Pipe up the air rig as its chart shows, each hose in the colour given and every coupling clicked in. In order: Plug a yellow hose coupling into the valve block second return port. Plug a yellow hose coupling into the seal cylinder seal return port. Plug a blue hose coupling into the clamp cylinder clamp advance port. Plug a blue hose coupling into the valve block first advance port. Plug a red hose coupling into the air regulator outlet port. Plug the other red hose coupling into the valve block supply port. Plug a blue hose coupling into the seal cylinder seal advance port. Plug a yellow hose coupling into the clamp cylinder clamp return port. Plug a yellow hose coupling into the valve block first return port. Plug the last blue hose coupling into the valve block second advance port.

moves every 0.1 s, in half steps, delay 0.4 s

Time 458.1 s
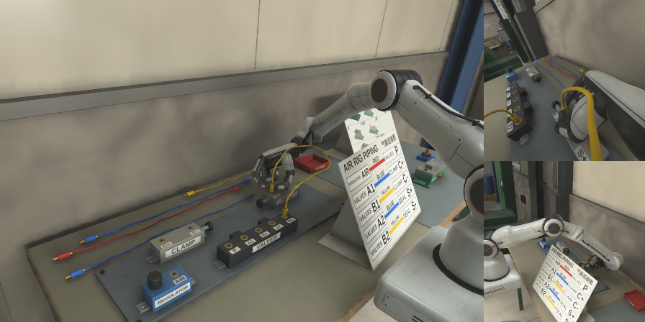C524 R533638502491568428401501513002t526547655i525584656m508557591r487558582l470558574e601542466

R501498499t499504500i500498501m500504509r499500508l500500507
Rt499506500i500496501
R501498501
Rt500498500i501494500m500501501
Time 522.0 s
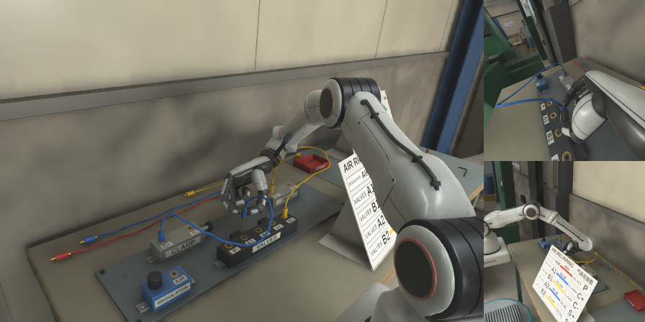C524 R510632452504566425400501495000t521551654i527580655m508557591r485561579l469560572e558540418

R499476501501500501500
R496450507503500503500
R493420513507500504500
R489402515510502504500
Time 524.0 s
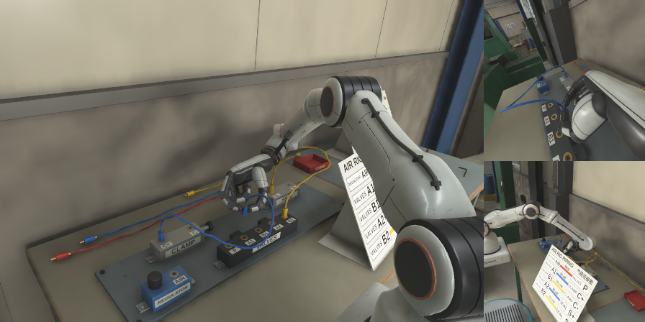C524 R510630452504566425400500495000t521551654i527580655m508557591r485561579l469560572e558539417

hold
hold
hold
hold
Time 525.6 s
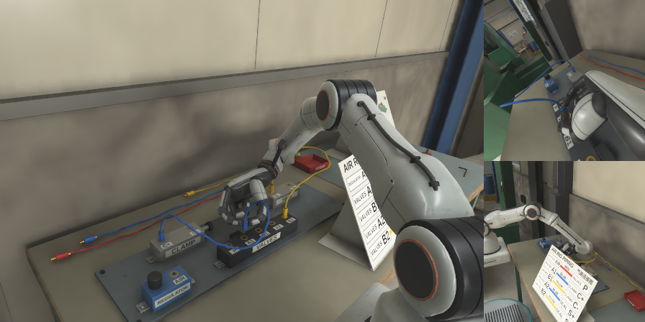C524 R510634440510551414401510495000t521551654i527580655m508557591r485561579l469560572e556542418

hold
hold
R503496497
R503488497
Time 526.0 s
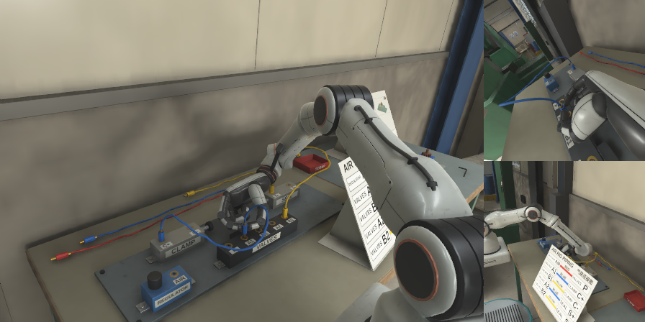C524 R510636439511549414401511494000t522551654i527580655m508557591r485561579l469560572e555544418

R503486500
R504490501
hold
R500500500
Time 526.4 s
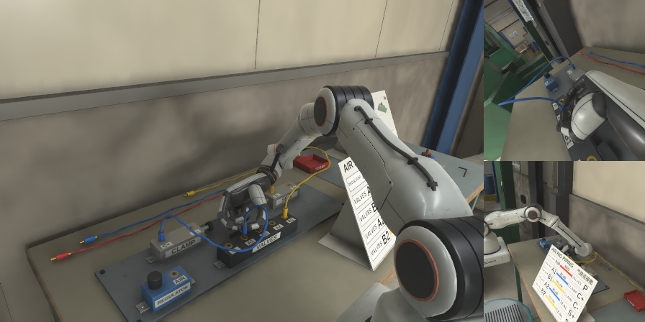C524 R510636439511549414401511494000t522551654i527581656m508557591r485561579l469560572e555544418

R499506499
R500510497
R501510499
R501508499
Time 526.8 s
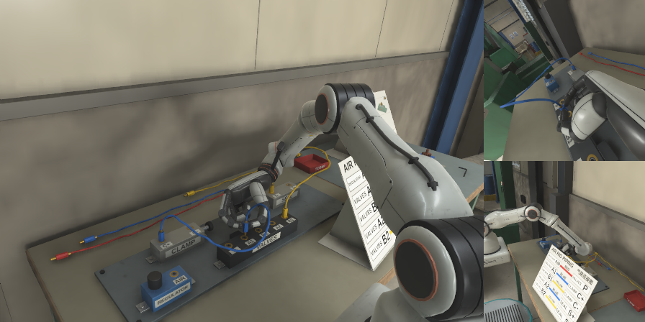C524 R511635440510549414401510494000t522551654i527581656m508557591r485561579l469560572e556543418

hold
hold
hold
R503496497
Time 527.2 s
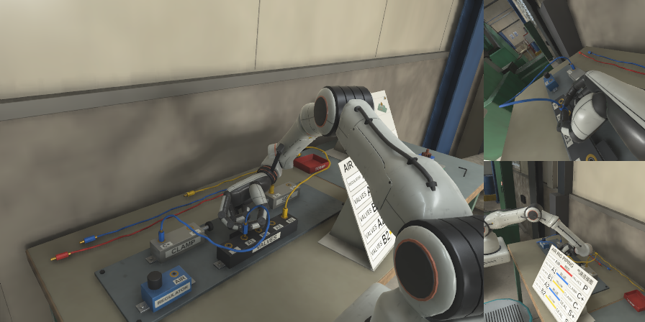C524 R511636440510549414401510494000t522551654i527581656m508557591r485561579l469560572e556545419

R501488496
R497486492
R494490489
hold
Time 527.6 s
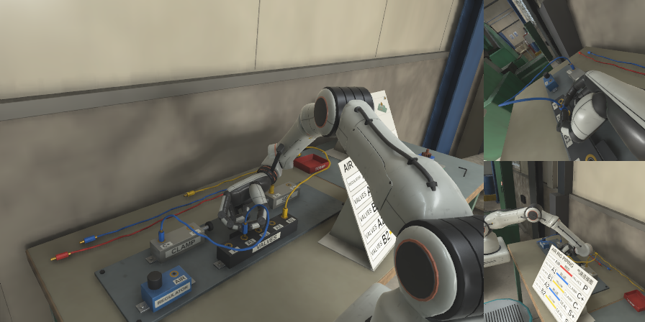C524 R510636440510549414401510494000t523551654i527581656m508557591r485561579l469560572e556545419

R500500497
R501506499
R501510499
R501510499
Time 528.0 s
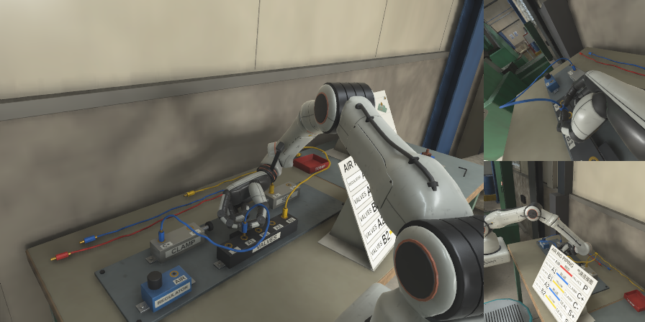C524 R510635438510549414401510494000t522551654i527581656m508557591r485561579l469560572e555542418

R500508497
hold
R501506496
hold
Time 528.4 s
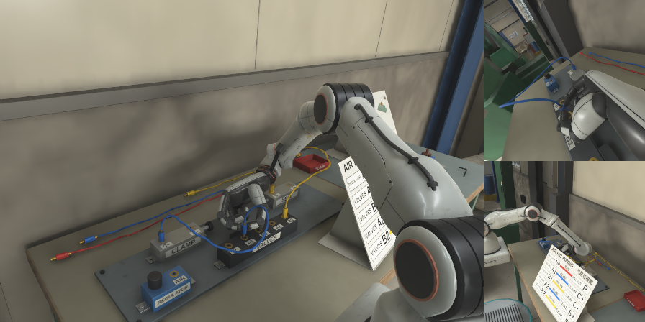C524 R510636439511549414401510494000t522551654i527581656m508557591r485561579l469560572e555543418

hold
hold
hold
R503496497
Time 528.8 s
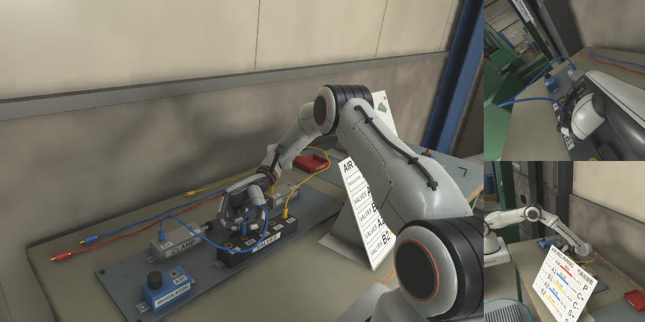C524 R510636439510549414401510494000t523551654i527581656m508557591r485561579l469560572e555544418

R503488497
R506486500
R510490501
hold
R501500499
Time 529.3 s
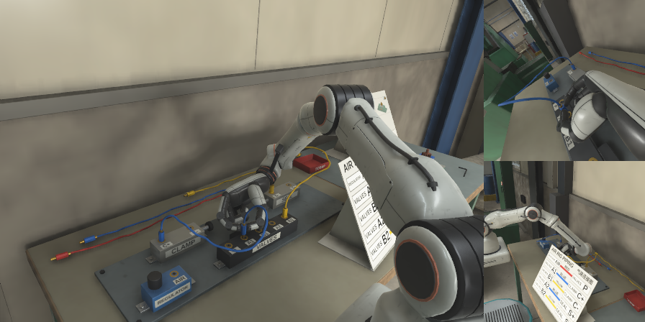C524 R510636439510550414401510494000t522551654i527581656m508557591r485561579l469560572e555544418

R500506497
R500510497
R500510497
R501508499
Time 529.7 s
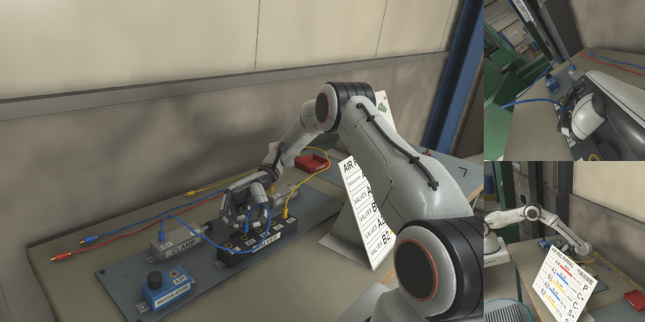C524 R511635439510550414401510494000t522551654i527581656m508557591r485561579l469560572e556542418

R501506499
hold
hold
R503506497
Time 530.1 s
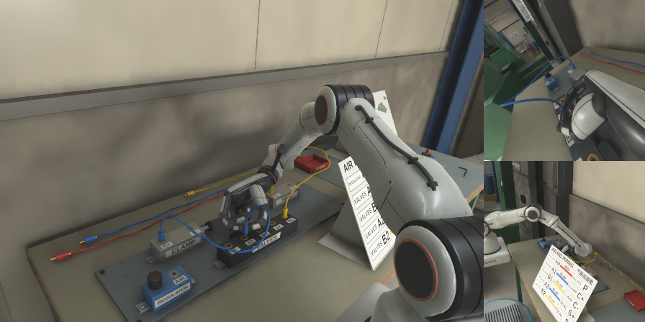C524 R511636439510549414401510494000t523551654i527581656m508557591r485561579l469560572e556544418

hold
hold
R503496497
R503488497
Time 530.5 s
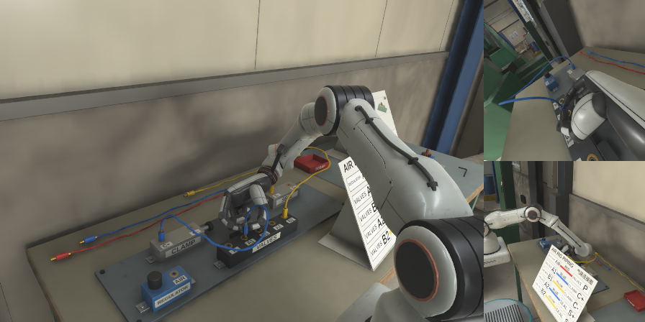C524 R511637439510549414401510494000t523551654i527581656m508557591r485561579l469560572e556544419

R497486500
R494490503
hold
R499500499
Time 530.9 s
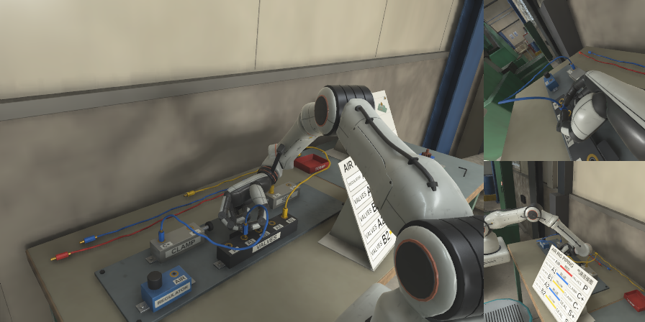C524 R511636439511550414401510494000t523551654i527581656m508557591r485561579l469560572e556544418

R500506497
R500510497
R500512497
R501510499
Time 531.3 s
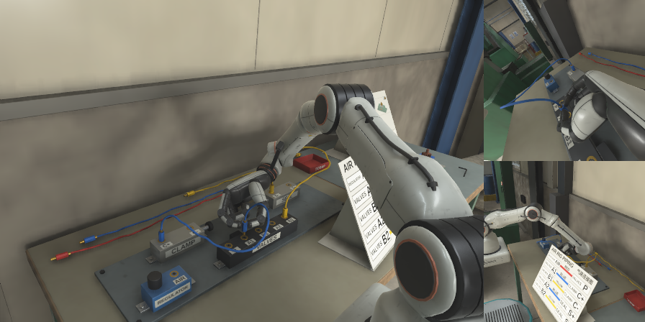C524 R510635440511549414401510494000t522551654i527581656m508557591r485561579l469560572e555543418

hold
hold
hold
hold
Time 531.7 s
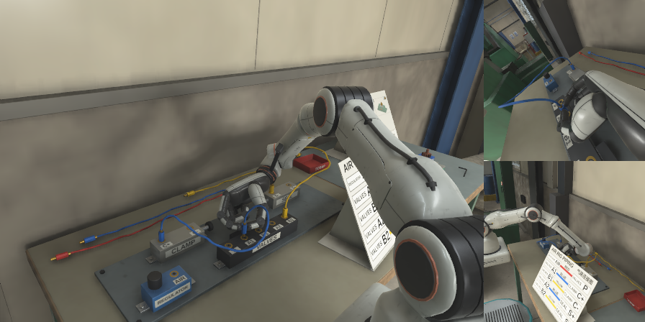C524 R510636440510549413401510494000t523551654i527581656m508557591r485561579l469560572e555545419

hold
hold
hold
hold
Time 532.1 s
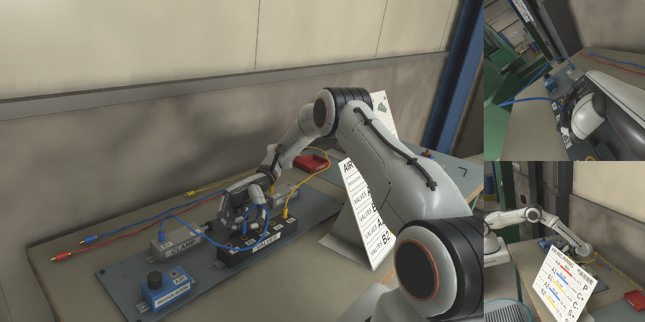C524 R510637440510549414401510494000t523551654i527581656m508557591r485561579l469560572e555545419

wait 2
R501494496
R503486497
R506484500
R510490501
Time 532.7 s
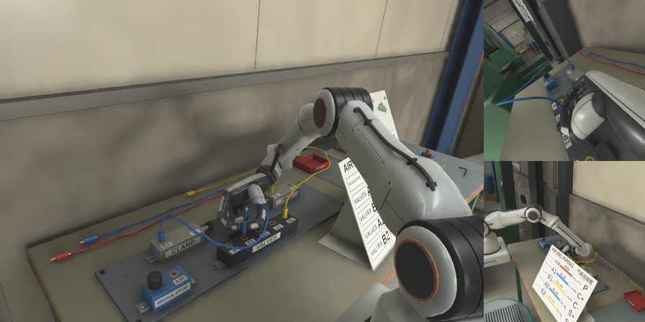C524 R510637440510549414401510494000t524551654i527581656m508557591r485561579l469560572e555545419

hold
R501500499
R500506497
R500510497
